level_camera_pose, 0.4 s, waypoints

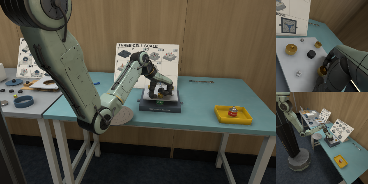R 123 487 941, 4 100 1, 92 -4 38, 24, tips 22 26 129, 23 85 130, 8 53 88, -13 48 79. Base. Camera 1405, 0 44 90, 100 0 0
R531622485504600501592496538024t500500500i500500500m500500500r500500500 B500500500

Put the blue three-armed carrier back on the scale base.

R524615490504600501591496541020t500502500i500497500
